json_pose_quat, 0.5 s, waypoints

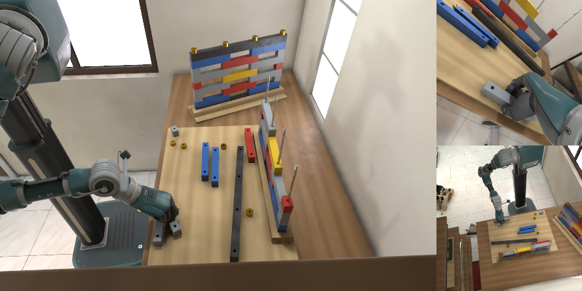R 315 -327 30, 0 0 -100, 99 -16 0, 21, tips 15 28 125, 24 63 126, 6 65 125, -10 40 66, -21 39 60. Base. Camera 417 -797 743, 11 71 -70, 99 -17 -2
{"arm": {"position": [0.315, -0.327, 0.030], "rotation": [0.002, -0.760, -0.650, -0.001], "gripper": 0.021, "thumb": [0.015, 0.028, 0.125], "index": [0.024, 0.063, 0.126], "middle": [0.006, 0.065, 0.125], "ring": [-0.010, 0.040, 0.066], "little": [-0.021, 0.039, 0.060]}, "base": [0.000, 0.000, 0.000]}

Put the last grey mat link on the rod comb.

{"arm": {"position": [0.316, -0.327, 0.044], "gripper": 0.003, "thumb": [0.016, 0.045, 0.120], "index": [0.023, 0.054, 0.123], "middle": [0.006, 0.058, 0.123], "ring": [-0.010, 0.040, 0.063], "little": [-0.021, 0.039, 0.057]}}
